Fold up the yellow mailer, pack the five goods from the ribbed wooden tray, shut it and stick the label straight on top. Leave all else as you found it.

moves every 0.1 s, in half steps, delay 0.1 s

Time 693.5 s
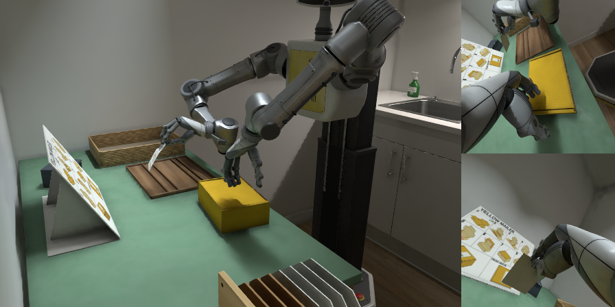C519 R441602569419556480446417487000t518545632i525555635m505556635r489548628e459578660 L510612505518597483572476435075t511495634i525404636m507403635r489402631e579501475

R592506444498492505500t498530484e566596450
R592504444497494503500t498530485e574590448
R592504444499494503500t498529485e581586450
R592506445500492504500t498529485e589580453
R592506445498492505500t498530485e596574455
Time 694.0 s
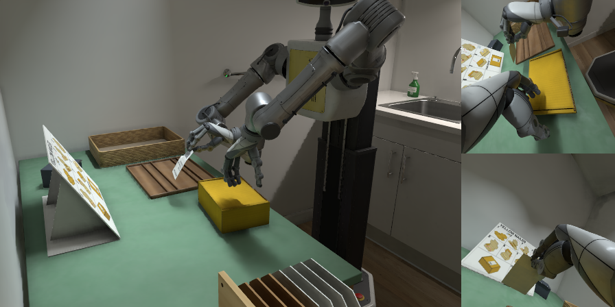C519 R466603553419554476449416485000t518545632i525555635m505556635r489548628e478603645 L510612505518597483572476435075t511495634i525404636m507403635r489402631e579501475

R590504444497492503500t497529485e598564454
R590506444499492503500t497529485e582540447
R592506445500492504500t497529485e567518443
R592506445500492504500t497529485e566512443
R570502459t497529485
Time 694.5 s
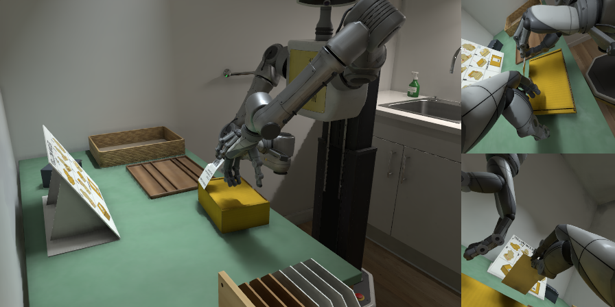C519 R492605537419551470453414482000t518545632i525555635m505556635r489548628e502617631 L510612505518597483572476435075t511495634i525404636m507403635r489402631e579501475

R532500483t496529485
Rt496529485
Rt496529485m500486492
Rt496529485
R503498501498498501500t496529485
